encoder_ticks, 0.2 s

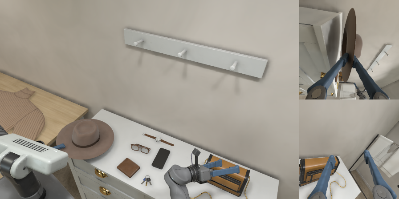R joints 41 41 -35 118 19 -106 54, 664 -374 335, 86 -49 -14, -31 -72 62, 100. L joints 7 92 -92 111 -65 -103 -78, 311 496 80, 99 -14 4, -4 -3 100, 3. Camera -10 -525 1201, 58 52 -63, 67 -74 0
2516,2514,1655,3394,2261,839,2665,100,2123,3091,996,3307,1313,874,1161,3

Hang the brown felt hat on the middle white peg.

2516,2514,1655,3394,2261,840,2665,100,2152,3127,1043,3393,1271,899,1050,0
